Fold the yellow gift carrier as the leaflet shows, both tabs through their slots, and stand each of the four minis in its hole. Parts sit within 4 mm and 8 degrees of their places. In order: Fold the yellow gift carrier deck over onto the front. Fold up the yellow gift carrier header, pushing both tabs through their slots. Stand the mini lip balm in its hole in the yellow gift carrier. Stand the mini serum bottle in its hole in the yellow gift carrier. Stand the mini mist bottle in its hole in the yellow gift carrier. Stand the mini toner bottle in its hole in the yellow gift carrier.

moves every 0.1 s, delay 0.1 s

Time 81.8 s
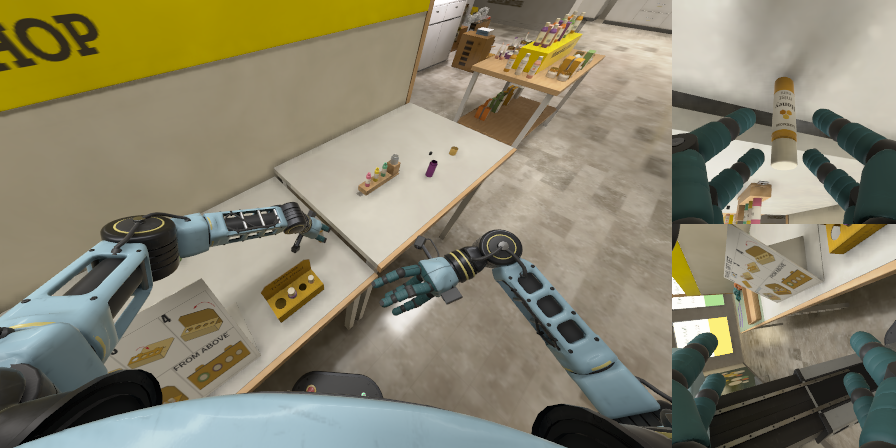C552 R530616292413541472539591513099t519442631i519558631m481558631r481442631e608604238 L485666370523587544412500547042t518529631i519471631m481480631r481520631e423582300

Lm500513496r500486496
Lm500513496r500486496
Lm500514495r500485494
hold
Lr500486494
hold
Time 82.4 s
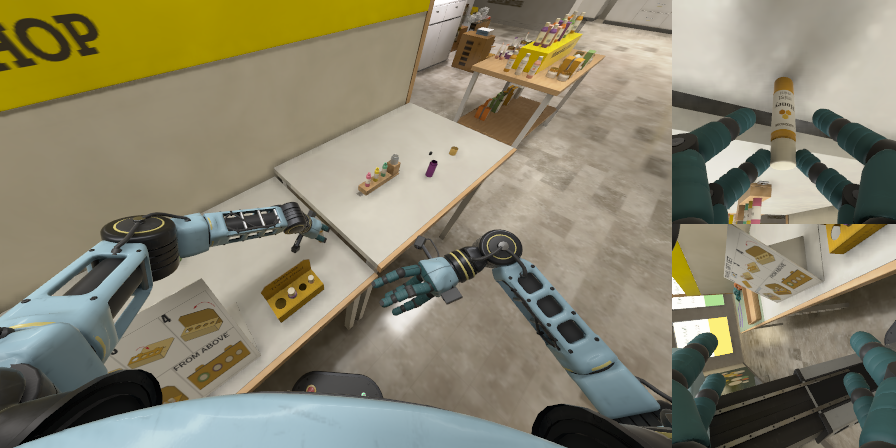C552 R530616292413541472539591513099t519442631i519558631m481558631r481442631e608604238 L485666370523587544412500547042t518529631i519471631m481483630r481516630e423582300

hold
L500495498
L500490497501499500500
L504481494501497500500
L508474488502494500500
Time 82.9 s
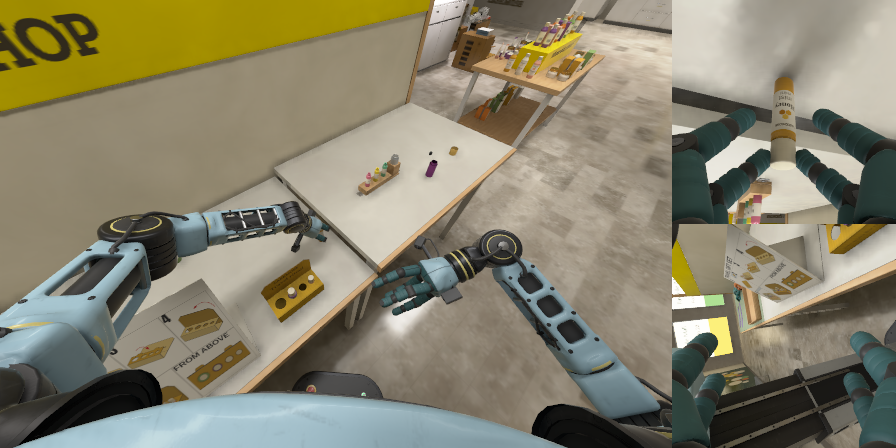C552 R530616292413541472539591513099t519442631i519558631m481558631r481442631e608604238 L486663369522587545411499546042t518529631i519471631m481483630r481516630e421581300

L514466479503490499500e491490501
L518460469505486499500
L520458459506482500500
L519460451506480500500
